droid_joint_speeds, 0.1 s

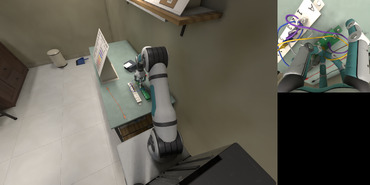R joints 16 45 83 0 51 82, 657 -167 57, 1 0 -100, -13 -99 0, 0, tips 0 -6 133, 90 -29 145, 5 3 135, -5 2 134, -95 -31 143. Torso joints 640. Base. Head -25 51. Camera 10 154 780, 57 -27 -78, -42 -91 0

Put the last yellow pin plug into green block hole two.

[0.00, -0.05, 0.01, 0.00, 0.05, 0.00, 0.80, 0.000, -0.270, 0.111, 0.084, -0.031, -0.051, 0.160, 0.220, 0.101, -0.160, 0.220, 0.101, -0.050, -0.011, -0.040, 0.001, 0.000, 0.000, 0.00, 0.00, 0.00]
